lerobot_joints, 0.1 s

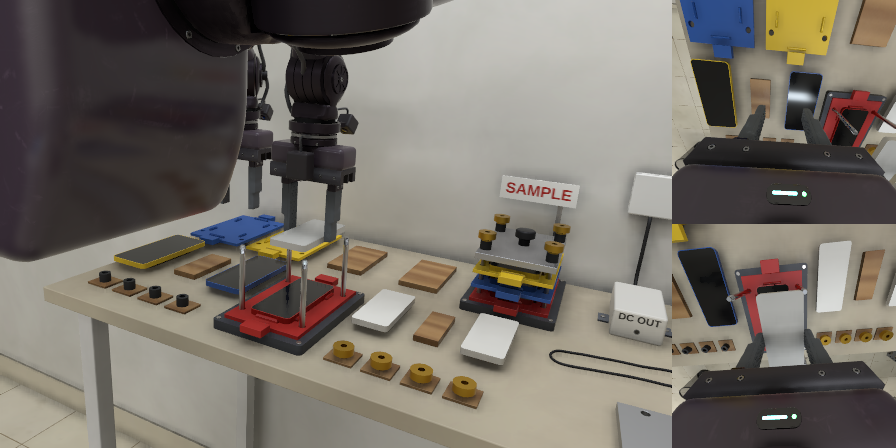R joints 107 14 -110 101 -71 13 -4, 433 -13 136, 0 0 -100, 0 -100 0, 55. L joints 110 33 -120 93 -70 15 -31, 522 180 133, 1 -1 -100, 0 -100 1, 52. Torso joints 742. Base. Camera -201 -371 354, 86 43 -28, 46 -89 6
{"right_j1.pos": 107.5, "right_j2.pos": 14.1, "right_j3.pos": -110.3, "right_j4.pos": 101.4, "right_j5.pos": -71.1, "right_j6.pos": 13.5, "right_j7.pos": -3.7, "right_grip.pos": 50, "left_j1.pos": 110.1, "left_j2.pos": 33.1, "left_j3.pos": -120.2, "left_j4.pos": 93.0, "left_j5.pos": -69.8, "left_j6.pos": 15.4, "left_j7.pos": -31.4, "left_grip.pos": 48, "t1.pos": 742.2, "forward.pos": 0.0, "left.pos": 0.0, "turn_left.pos": 0.0}

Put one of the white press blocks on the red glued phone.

{"right_j1.pos": 103.3, "right_j2.pos": 10.2, "right_j3.pos": -113.2, "right_j4.pos": 98.7, "right_j5.pos": -67.5, "right_j6.pos": 9.7, "right_j7.pos": -2.4, "right_grip.pos": 41, "left_j1.pos": 109.7, "left_j2.pos": 35.2, "left_j3.pos": -123.5, "left_j4.pos": 86.5, "left_j5.pos": -68.6, "left_j6.pos": 16.7, "left_j7.pos": -39.8, "left_grip.pos": 48, "t1.pos": 742.5, "forward.pos": 0.2, "left.pos": 0.0, "turn_left.pos": 0.0}
